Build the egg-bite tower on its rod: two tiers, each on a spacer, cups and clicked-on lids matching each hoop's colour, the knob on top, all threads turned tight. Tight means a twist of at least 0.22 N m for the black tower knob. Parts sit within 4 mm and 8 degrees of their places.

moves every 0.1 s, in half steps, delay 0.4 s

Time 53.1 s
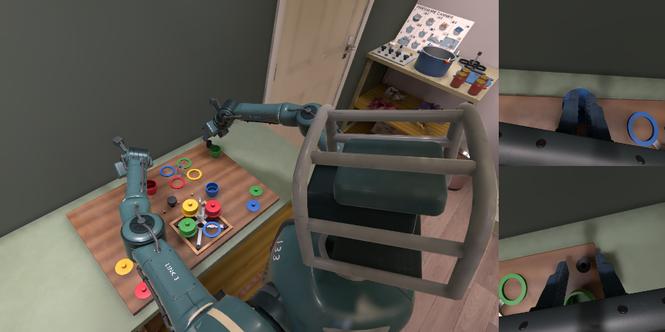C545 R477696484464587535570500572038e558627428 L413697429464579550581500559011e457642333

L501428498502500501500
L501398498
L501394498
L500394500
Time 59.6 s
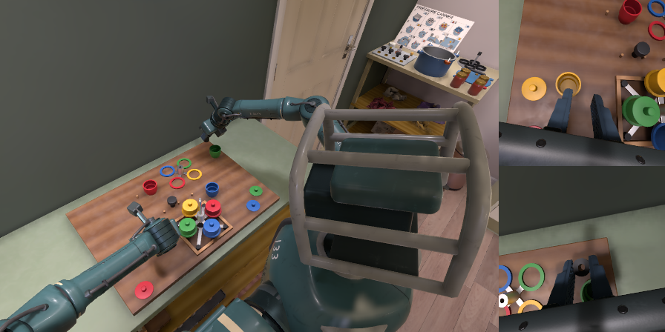C545 R474688476462586533566500575020e560619428 L446687356469584544581499558027e431617268

R486442409500484500500 L483508493
R492458401500484500500e507456483
R500476397500486500500
R505490393498486499500
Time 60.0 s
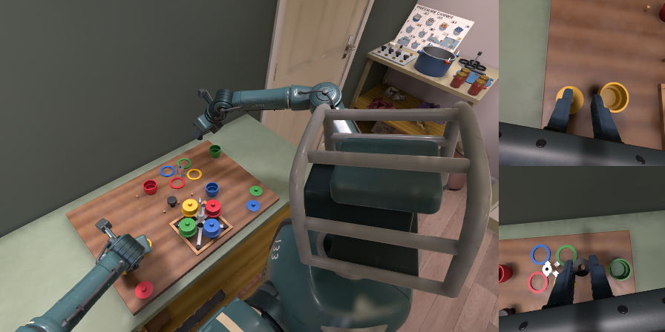C545 R470672459459587529558500581020e563607426 L431696348471586541581500558027e432622256

R508498390498486499500
R510500389500486500500
R516502391500486500500
R524502394498484499500e500470483
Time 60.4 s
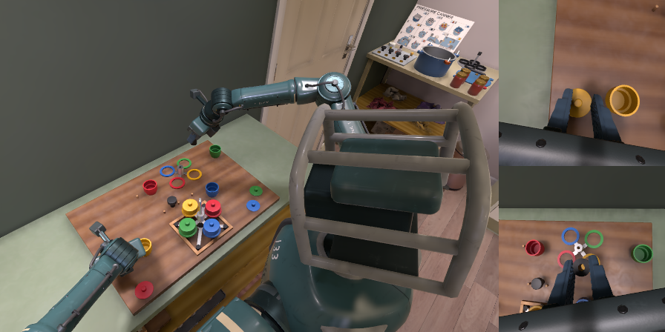C545 R468662435456586524548500588020e565597422 L429697347471586541581500559027e432623255

R535504397498484499500
R545504399500486500500
R550506406500486500500
R549506417498488499500
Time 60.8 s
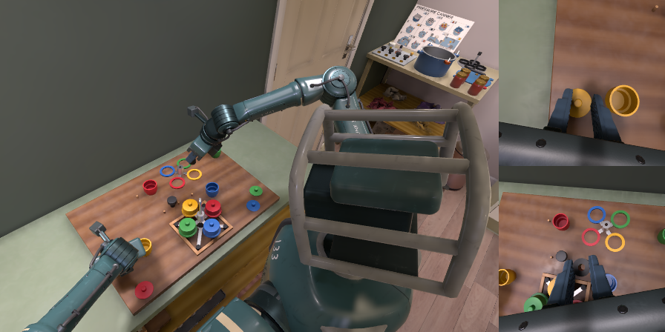C545 R470662411454586519538500592020e565591418 L429697347471586541581500559027e432623255

R538506441498492499500e504484488
R522502462500494500500
R511502481
hold
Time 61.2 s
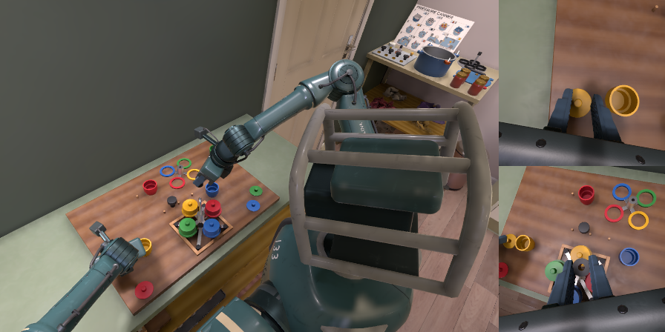C545 R478663393452586515529500596020e567586416 L429697347471586541581500559027e432623255

R500500500
hold
R494500501
R477504508
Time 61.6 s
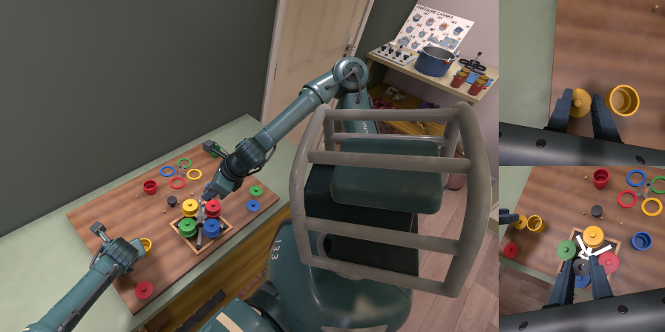C545 R484664383451586513525500597020e567584414 L429697347471586541581500559027e432623255

R462508512
R469512509
R488514503
R500516500500500500500
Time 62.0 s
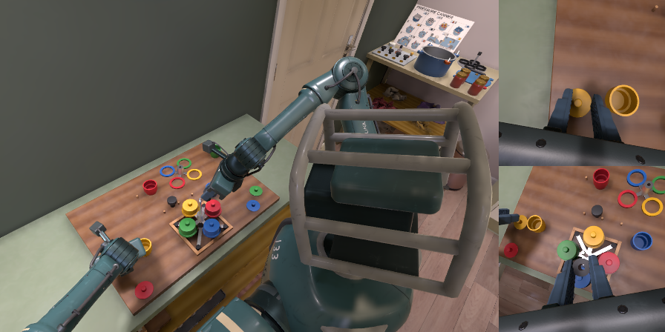C545 R483664383451586513525500597020e567584414 L429696347470586541581500559027e432623255

R501520498
R500520500
R500518500
R500512500
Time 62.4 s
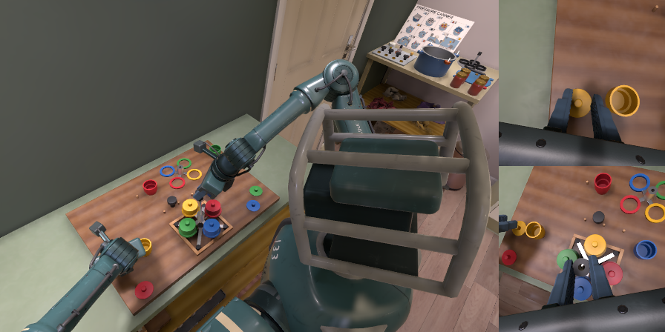C545 R478666385451586512525500597020e562586414 L429697347470586541581500559027e432623255

hold
hold
R500506500
R497504500
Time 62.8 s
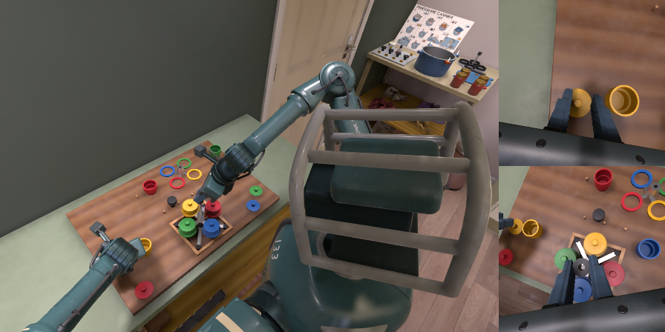C545 R478670385451586513525500597020e561588415 L429696347470586541581500559027e432623255

R498502499e498496496
R501502498e499494494
R504502498
R504502501
R500502503
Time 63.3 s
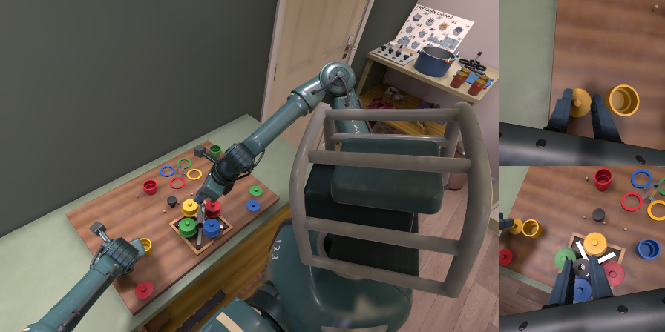C545 R478670385452587513525500597020e560588415 L429697347470586541581500559027e432623255

hold
R499506502
R498506499
hold
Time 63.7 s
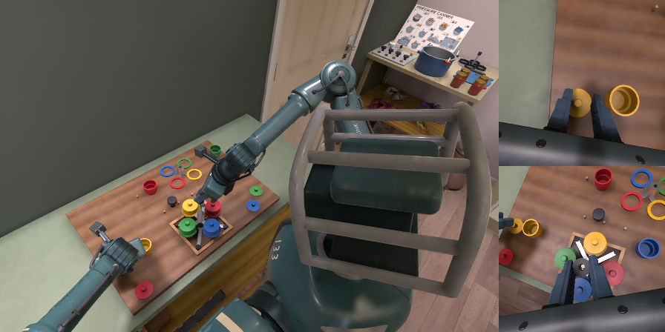C545 R478670385451586512525500597020e561587414 L429696347470586541581500559027e432623255

hold
hold
L500508500
L498516499
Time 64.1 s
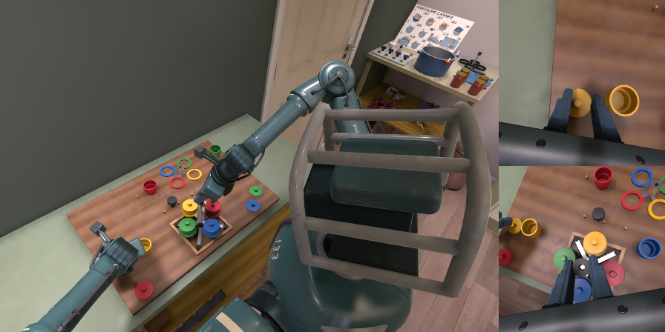C545 R478671385452587512525500597020e560588414 L429697347471586541581500559027e432623255

L500528497
L500534497
L500530500
L500520500500500500494
L500512500
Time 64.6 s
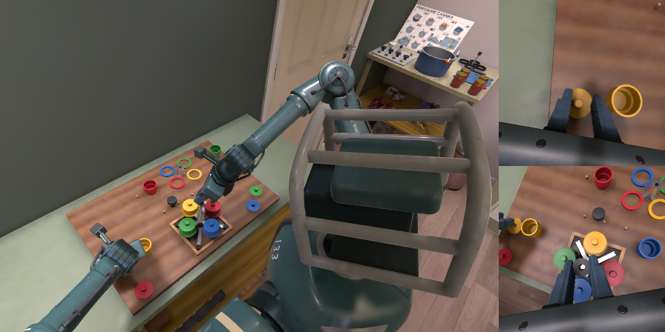C545 R478671385452587512525500597020e560588414 L429699347470586541581500559027e432624256

L500506500
hold
hold
L500500500500500500479
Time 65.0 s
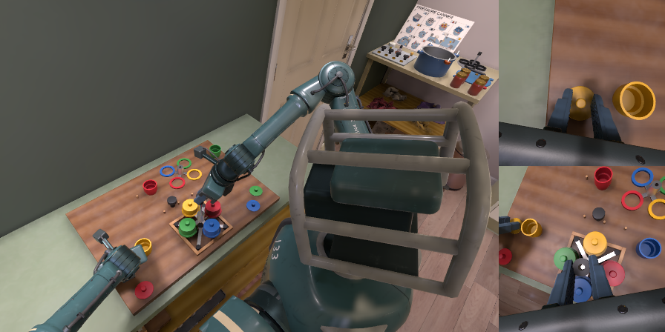C545 R478671385452587512525500597020e560588414 L429705347471586541581500559022e431626257

hold
hold
hold
hold
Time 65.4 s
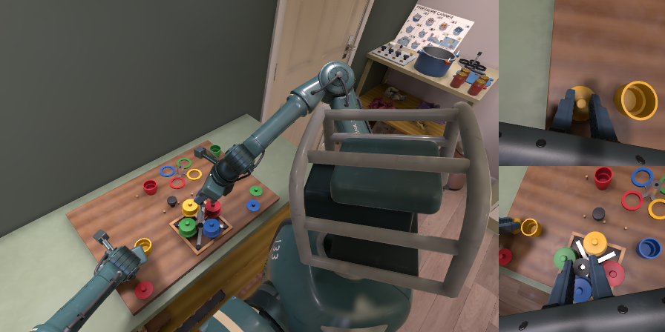C545 R478671385452587512525500597020e560588414 L429705347471586541581500559016e431626257

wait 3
R500502500 L502496501
R500510500 L502482501
R500522500 L502464501
R501542498 L507442505e505470493
R501556498 L516430512
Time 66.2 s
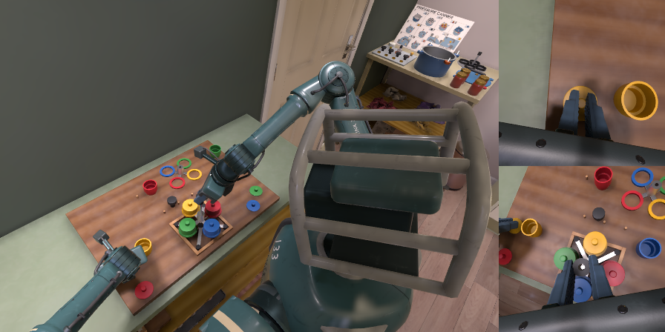C545 R478671385452587512525500597020e560588414 L429705347470586541581500559010e431626257

R501552498 L543448529
R500538500 L566478545
R500526500 L560502540
R500516500e492508501 L537510524
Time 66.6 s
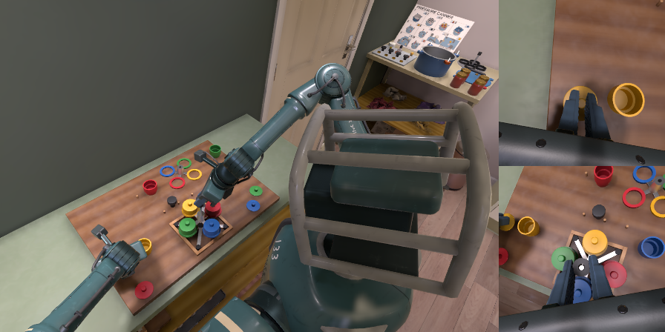C545 R478676385452587513525500597020e558590415 L429698347471586541581500559010e432623256

Re496500499 L517506510
R500502500
R500502500
hold
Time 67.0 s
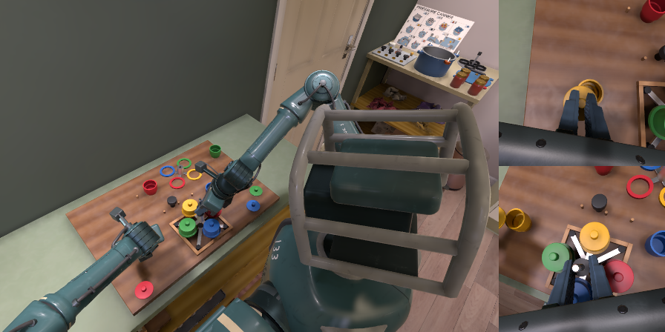C545 R478685385452587513525500597020e554595417 L440691355470587540581501559010e431619266

R500500500498500499516
hold
hold
hold
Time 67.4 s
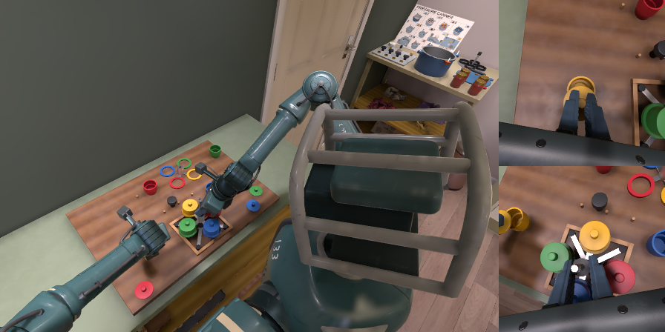C545 R478685385451587513525500597020e554596416 L442692356471586541581500559010e430619269

R503496500
R523476495
R537452492502500501503e541460495
R509442504500504500500e531460488
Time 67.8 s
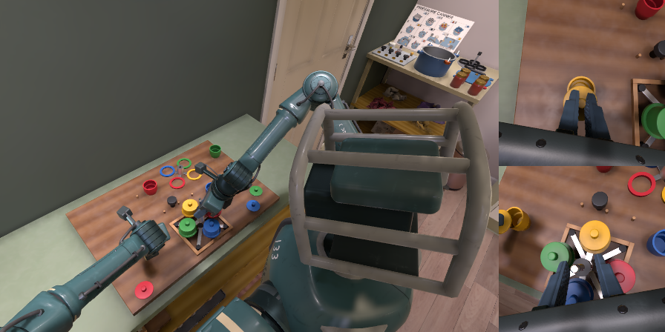C545 R478686385452587512525500597036e554596417 L442692356471586541581500559010e430619268

R467442518500506497500
R437444529499508494500
R427446536497512493500
R430458546497512493500
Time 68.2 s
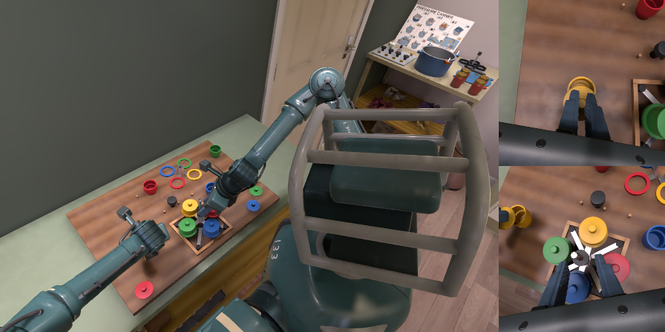C545 R483679384451587513525500597039e560590416 L442692356471586541581500559010e430619268

R436476558499512494500
R454510571498512496500
R470540579498512496500
R481556585498512496500
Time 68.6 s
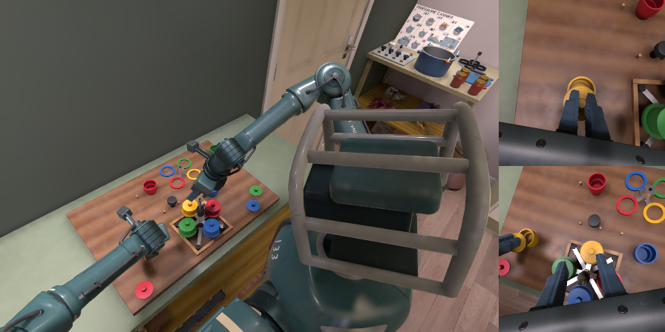C545 R470667391456589515532500595039e556589413 L442692356470586541581500559010e431619268

R481558585498512496500
R482558583498512496500
R481558582498512496500
R481560582499512494500
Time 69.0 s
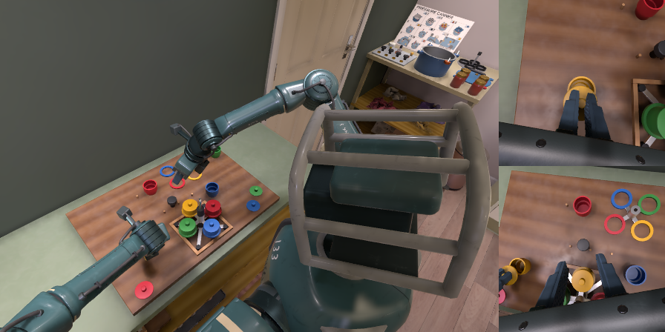C545 R461671406461591517540500592039e551598416 L442692356471586541581500559010e431619268

R481558582499512494500
R483556579498512496500
R486550571498510496500
R488536551498508499500
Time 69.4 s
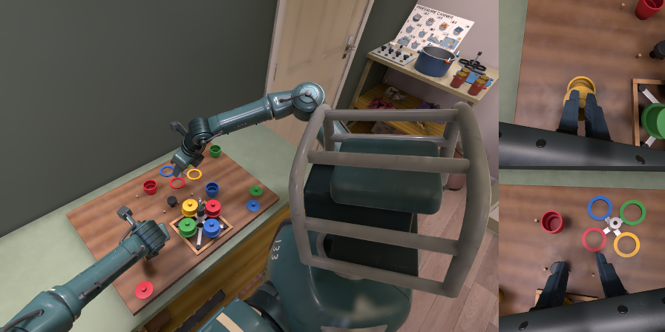C545 R458682422466592518547501588039e548606418 L442692356471586541581500559010e430619268

R491522533500506500500
R497510515
R499502504
hold
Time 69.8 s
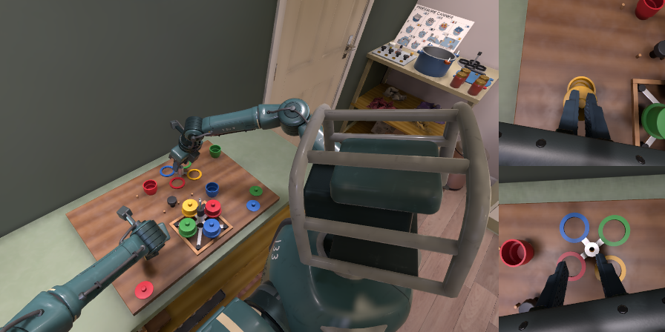C545 R455695440471594519555500584039e541622418 L442692356471586541581500559010e431619268

hold
R500514500
R500528500
R500534500
R498528499500500500493
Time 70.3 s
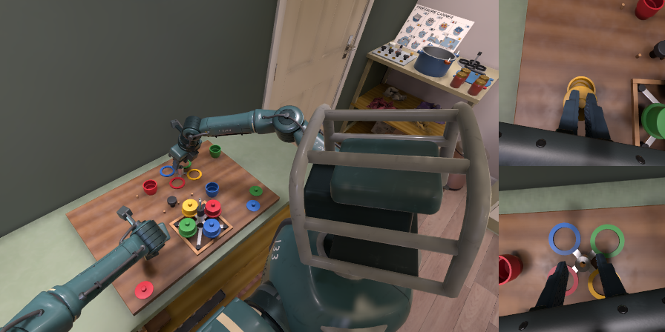C545 R454697443472594519556500583039e540623417 L442692356471586541581500559010e431619268

R498518499
R500510500
hold
hold
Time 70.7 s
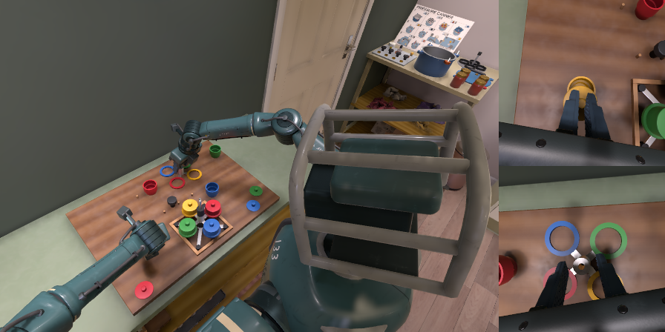C545 R454702443472594519556500583039e539627417 L442692356471586541581500559010e431619268

R500500500500500500483
hold
hold
hold
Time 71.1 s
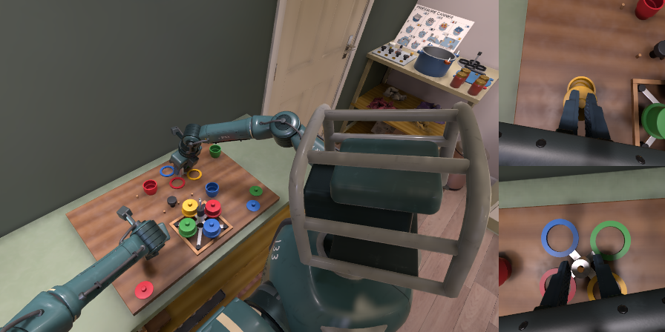C545 R454704443472594519556500583032e538628417 L442692356471586541581500559010e430619268

R500496500
R500478500500500500493
R501458498500498500504e506468502
R504454491500488500500
R507460483500476500500
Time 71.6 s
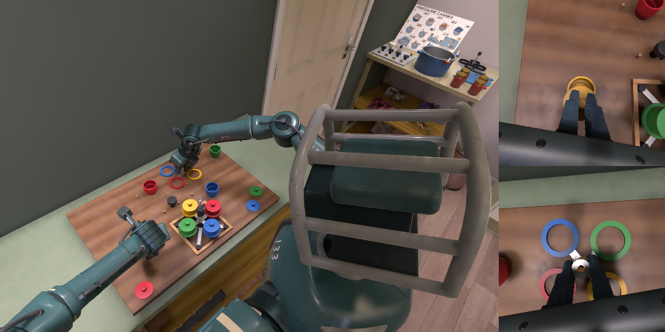C545 R454704443472594520556500583021e538628417 L442692356471586541581500559010e430619268

R509468477500468500500
R511470474500462500500
R513474472500462500500
R511472471499462502500
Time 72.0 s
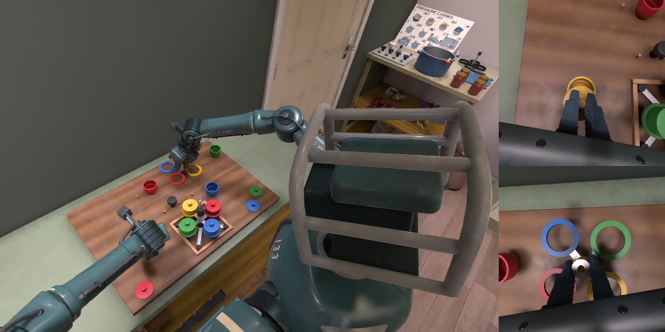C545 R454697442471594519553500585021e540623417 L442692356471586541581500559010e430619269

R513474472500462500500
R513474472500462500500
R513476472500462500500
R511476474500462500500
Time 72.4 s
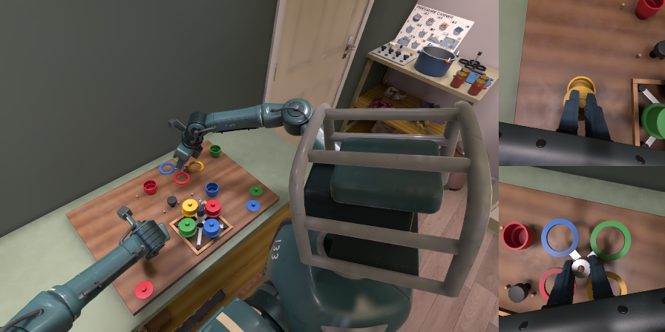C545 R456691437468594511530499596021e546619421 L442692356471586541581500559010e430619269

R511474474500462500500
R513474472500462500500
R513474472500462500500
R513474472500462500500
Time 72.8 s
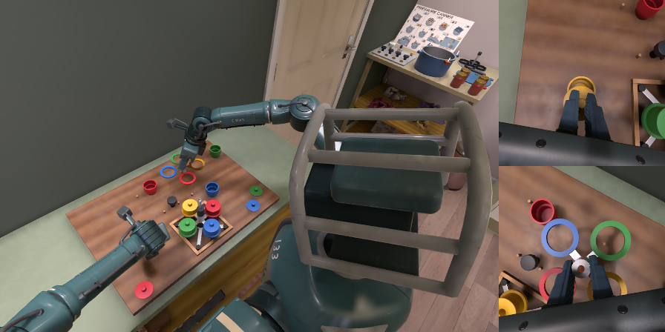C545 R459686431466594501501500600021e551617423 L442692356471586541581500559010e430619268

R513476472500462500500
R513476472500462500500
R513476472500462500500
R514476473500462500500
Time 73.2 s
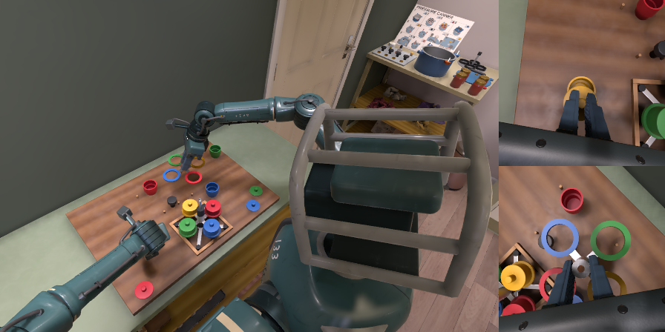C545 R462680425467594491473500596021e554617425 L442692356471586541581500559010e430619268

R513476472500462500500
R513476472500462500500e498490496
R513476472500462500500
R514476473500462500500
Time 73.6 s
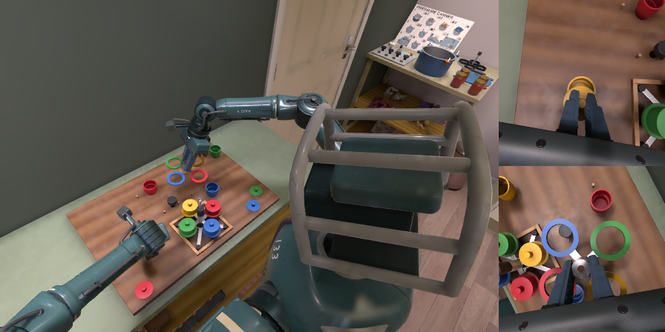C545 R465674418472594481444500583021e555616425 L442692356471586541581500559010e430619269

R513476472500462500500 L500500500
R513478472500462500500
R514482470500462500500
R514484470500462500500
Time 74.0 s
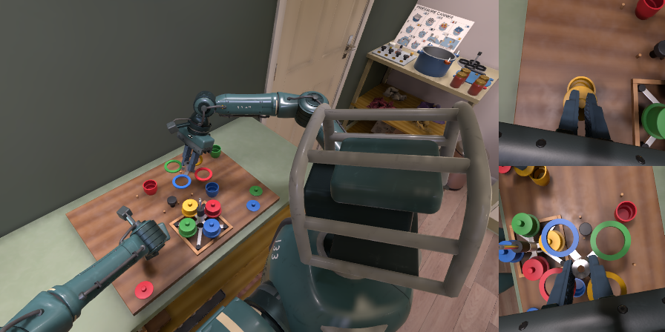C545 R467669412479594474422500563021e554615425 L442692356471586541581500559010e430619268

R515486469500462500500
R515488469500462500500
R516494467500462500500
R517498466500462500500
